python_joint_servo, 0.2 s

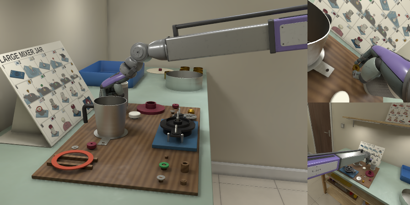R joints 11 79 296 10 -43 -15, 913 -124 50, 0 0 -100, 100 0 0, 18, tips 15 29 122, 24 62 123, 6 61 122, -8 30 72, -17 31 64. Torso joints 694. Base. Camera 600 928 406, 14 -94 -30, -99 -15 2
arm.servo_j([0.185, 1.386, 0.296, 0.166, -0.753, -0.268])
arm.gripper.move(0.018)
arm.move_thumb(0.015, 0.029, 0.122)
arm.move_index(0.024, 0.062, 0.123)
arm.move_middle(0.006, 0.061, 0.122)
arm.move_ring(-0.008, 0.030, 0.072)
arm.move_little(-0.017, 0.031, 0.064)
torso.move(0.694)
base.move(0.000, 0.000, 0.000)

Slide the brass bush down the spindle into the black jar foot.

arm.servo_j([0.169, 1.402, 0.251, 0.161, -0.769, -0.261])
arm.gripper.move(0.003)
arm.move_thumb(0.016, 0.038, 0.120)
arm.move_index(0.023, 0.057, 0.122)
arm.move_middle(0.006, 0.058, 0.121)
arm.move_ring(-0.008, 0.029, 0.068)
arm.move_little(-0.016, 0.031, 0.060)
